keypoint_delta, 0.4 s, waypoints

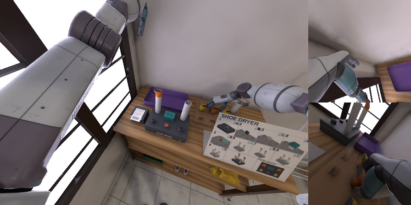R 501 662 555, 1 100 0, -94 1 34, 40, tips 22 26 153, 33 87 154, 9 86 154. L -90 163 788, -21 94 -27, 9 -26 -96, 119, tips 21 14 152, 30 -130 154, 6 -130 154. Base. Camera 712, 0 72 69, 100 0 0

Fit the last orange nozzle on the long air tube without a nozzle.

R500491500496500502504500499t500500500i500494500m500500500 L500500500t500500500 B500500500
